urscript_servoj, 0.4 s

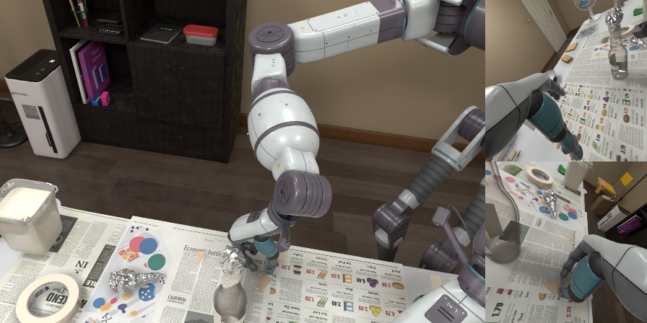R joints 104 29 -92 91 56 -96 128, 770 -80 26, -9 20 -98, 44 -87 -22, 11, tips 19 26 154, 29 60 150, 9 55 93. L joints 60 18 -7 112 17 -102 13, 764 248 175, 0 0 -100, -100 0 0, 119, tips 21 13 152, 30 -130 154, 6 -130 154. Torso joints 406. Camera 1120 289 766, -47 -60 -65, -81 58 5
servoj([1.8129, 0.4982, -1.6056, 1.5936, 0.9793, -1.6684, 2.2319]) # right
rq_move(232) # right
set_thumb([0.019, 0.026, 0.154]) # right
set_index([0.029, 0.060, 0.150]) # right
set_middle([0.009, 0.055, 0.093]) # right
servoj([1.0482, 0.3132, -0.1150, 1.9484, 0.3026, -1.7819, 0.2220]) # left
rq_move(0) # left
set_thumb([0.021, 0.013, 0.152]) # left
set_index([0.030, -0.130, 0.154]) # left
set_middle([0.006, -0.130, 0.154]) # left
set_torso([0.406])

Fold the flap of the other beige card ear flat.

servoj([1.8080, 0.5025, -1.6000, 1.5885, 0.9872, -1.6579, 2.2241]) # right
set_thumb([0.019, 0.027, 0.154]) # right
